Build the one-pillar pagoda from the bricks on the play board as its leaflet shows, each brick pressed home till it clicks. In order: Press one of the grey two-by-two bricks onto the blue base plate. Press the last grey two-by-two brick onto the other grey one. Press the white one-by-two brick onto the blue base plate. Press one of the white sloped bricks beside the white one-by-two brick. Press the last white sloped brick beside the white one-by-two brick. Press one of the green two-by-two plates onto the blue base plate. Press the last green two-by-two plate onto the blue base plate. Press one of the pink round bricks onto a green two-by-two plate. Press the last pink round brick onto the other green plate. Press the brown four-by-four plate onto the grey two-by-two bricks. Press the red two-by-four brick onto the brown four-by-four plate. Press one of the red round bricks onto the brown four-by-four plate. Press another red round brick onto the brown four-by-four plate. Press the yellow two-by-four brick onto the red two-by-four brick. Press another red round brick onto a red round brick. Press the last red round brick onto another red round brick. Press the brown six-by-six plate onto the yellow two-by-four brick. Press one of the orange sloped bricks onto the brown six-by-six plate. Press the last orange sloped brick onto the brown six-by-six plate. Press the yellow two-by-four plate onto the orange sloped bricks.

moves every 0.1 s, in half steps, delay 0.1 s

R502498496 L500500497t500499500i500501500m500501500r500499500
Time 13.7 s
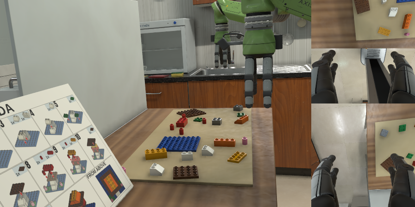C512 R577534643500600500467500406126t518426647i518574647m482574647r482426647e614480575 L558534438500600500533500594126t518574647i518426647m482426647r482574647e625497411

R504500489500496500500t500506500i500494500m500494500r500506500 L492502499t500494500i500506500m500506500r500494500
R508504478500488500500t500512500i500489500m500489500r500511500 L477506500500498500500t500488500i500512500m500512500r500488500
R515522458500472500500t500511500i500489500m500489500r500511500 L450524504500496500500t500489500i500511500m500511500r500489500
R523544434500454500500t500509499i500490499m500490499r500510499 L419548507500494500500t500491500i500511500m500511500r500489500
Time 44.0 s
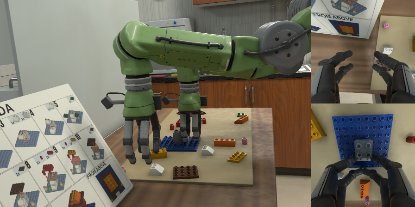C512 R523578505499600501524500597025t518482646i518523647m482504642r482494642e600521516 L489561432500600500525500597049t518533646i518467646m482467646r482533646e566505429

R504506502
R503502500
hold
hold
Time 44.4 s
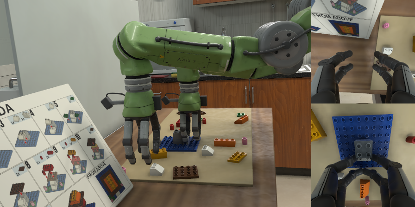C512 R523578505499600501525500597025t518482646i518523647m482504642r482494642e600521515 L489562433500600500525500597049t518533646i518467646m482467646r482533646e566505429

R504502502
hold
Rt500519492i500470487m500484491r500516492 L502498503
Rt500507498i500489497m500494498r500506498 L509500511
R503500500t500499500i500500501m500501500r500499500 L516506523
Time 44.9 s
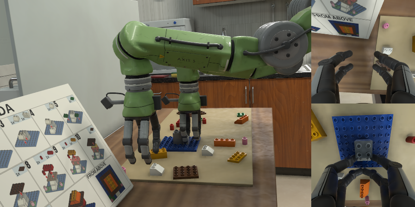C512 R523577505499600501524500597026t518481647i518523647m482504642r482493643e600521516 L489562433500600500525500597049t518533646i518467646m482467646r482533646e566505430

Rt500499500i500501500m500501500 L526516543
Rt500498500i500501500m500501500r500499500 L535526561
R504496502t500498500i500501500m500502500r500498500 L540536571
R504488502t500495500i500504500m500508501r500492501 L538536569
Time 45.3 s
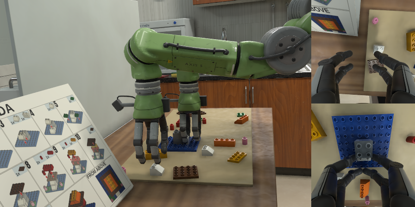C512 R523577505500600500524500597031t518478647i518526648m482507643r482490643e600521515 L497568447500600500525500597049t518533646i518467646m482467646r482533646e572509433

R501478502t500492499i500507499m500517502r500485502 L529530551
R500470500t500495500i500504499m500517503r500485503 L520520530
R502464499i500500499m500513502r500489502 L510508513
R503462500500502500500 L505502504
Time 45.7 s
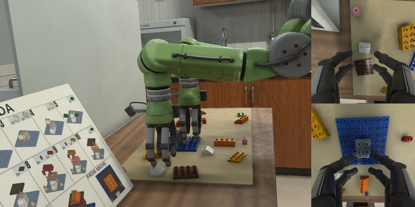C512 R523572505500600500524500597042t518472647i518530647m482524646r482476646e599521515 L500572453500600500524500597049t518533646i518467646m482467646r482533646e575512435

R507470509500508500500i500498500m500504501r500497501
R515478519500518500500
R527484535500534500500
R536488550500550500500r500499500
